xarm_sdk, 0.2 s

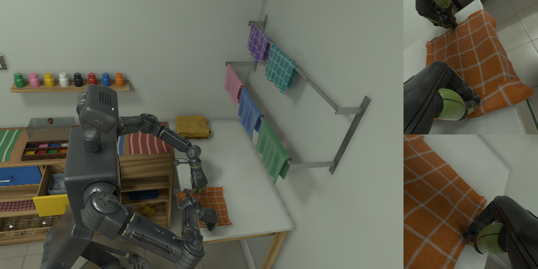R 487 -51 184, 4 0 -100, 100 7 4, 0, tips 12 43 124, 18 48 125, 4 49 125, -13 47 122, -27 49 110. L 472 164 184, -3 13 -99, -21 97 13, 0, tips 13 -41 124, 21 -47 124, 4 -47 125, -13 -47 122, -28 -49 110. Base. Camera 130 -857 1383, 25 76 -60, 96 -25 10
right.set_servo_cartesian([486.8, -51.3, 183.6, 177.5, 0.1, 94.1])
right.set_gripper_position(0)
right.move_thumb(11.5, 42.8, 124.2)
right.move_index(18.5, 47.9, 124.6)
right.move_middle(4.4, 49.2, 125.5)
right.move_ring(-12.9, 47.0, 121.8)
right.move_little(-27.1, 48.9, 109.5)
left.set_servo_cartesian([471.7, 164.5, 183.5, 172.4, 0.0, -167.9])
left.set_gripper_position(0)
left.move_thumb(13.1, -41.3, 124.5)
left.move_index(21.4, -46.7, 124.3)
left.move_middle(4.1, -47.0, 125.4)
left.move_ring(-12.7, -47.3, 122.0)
left.move_little(-27.5, -49.0, 109.5)
base.move(0.0, 0.0, 0.0)

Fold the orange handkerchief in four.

right.set_servo_cartesian([486.7, -51.7, 183.6, 177.5, 0.1, 94.1])
right.move_thumb(17.6, 65.1, 114.6)
right.move_index(19.4, 36.0, 119.8)
right.move_middle(4.9, 42.5, 122.1)
right.move_little(-27.0, 48.8, 109.5)
left.set_servo_cartesian([471.7, 173.0, 183.3, 172.4, 0.0, -167.9])
left.move_thumb(15.8, -57.5, 118.4)
left.move_index(20.3, -41.5, 121.9)
left.move_middle(4.7, -42.6, 123.3)
left.move_ring(-12.7, -47.2, 122.0)
left.move_little(-27.6, -48.9, 109.5)
